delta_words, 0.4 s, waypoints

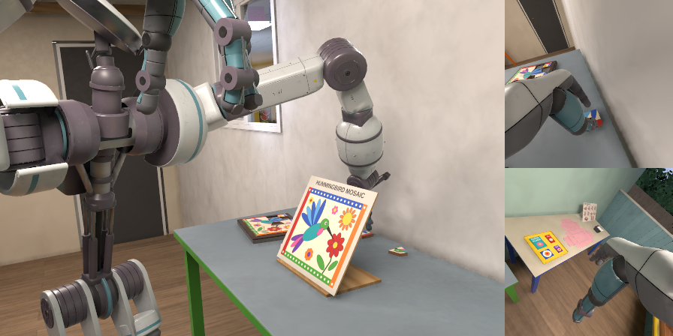R -61 -9 416, 0 100 0, 75 0 -66, 119, tips 21 -14 152, 30 130 154, 6 130 155. L 390 489 1532, 31 94 15, 43 0 -90, 16, tips 21 -32 153, 23 -84 154, 9 -54 93. Base. Camera 538, -1 16 99, 100 6 0

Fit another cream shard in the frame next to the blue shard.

R right 0t500500500i500500500m500500500 L left 3 down 20 near 1 cw 1 tipleft 1 open 1t500500500i500500500m500500500 B500500500
